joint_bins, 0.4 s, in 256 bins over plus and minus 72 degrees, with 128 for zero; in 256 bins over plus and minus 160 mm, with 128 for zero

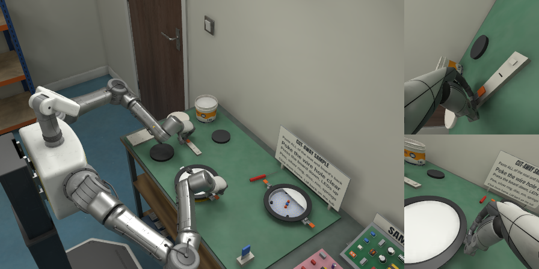R joints 31 69 -43 129 42 -65 71, 579 -270 66, -2 22 -97, 100 0 -2, 2, tips 18 38 122, 19 64 123, 7 48 68, -11 46 60. L joints 72 39 -87 102 34 -93 83, 691 147 32, 0 41 -91, -100 -9 -4, 2, tips 18 -37 121, 19 -63 123, 7 -47 76, -11 -43 68. Torso joints 659. Base. Camera -86 -1174 1402, 42 62 -66, 83 -56 0

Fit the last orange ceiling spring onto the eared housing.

128 128 128 128 128 128 128 0 128 128 128 128 128 128 128 128 128 128 128 128 129 129 130 130 130 126 127 0 128 128 128 128 129 128 128 128 125 128 127 125 128 128 128 128
